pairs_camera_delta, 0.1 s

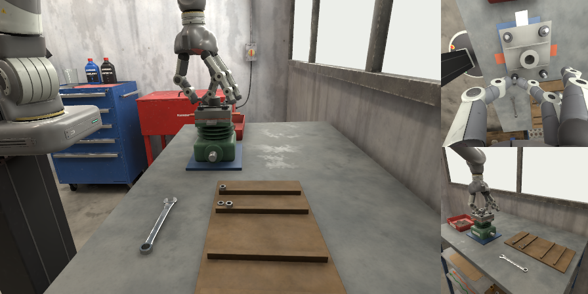R -58 -141 697, 5 94 34, 96 5 -29, 8, tips 0 -17 175, 30 100 174, 0 14 177, -30 100 175. Camera 308, -5 -94 -35

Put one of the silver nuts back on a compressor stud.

position x=+0 y=+2 z=+0 rotation rx=+0.0 ry=+0.1 rz=+0.0 grip=-8 thumb thumb_x=+0 thumb_y=+6 thumb_z=-2 index index_x=+0 index_y=+0 index_z=+0 middle middle_x=+0 middle_y=-10 middle_z=-4 ring ring_x=+0 ring_y=+0 ring_z=+0
